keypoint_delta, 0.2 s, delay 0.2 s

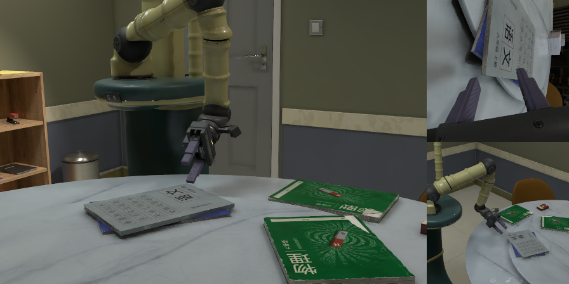R -62 316 1175, -31 49 -82, -16 -87 -46, 50. Camera 361, 0 21 98, 100 1 0

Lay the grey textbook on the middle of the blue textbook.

R515452540506533518494467483
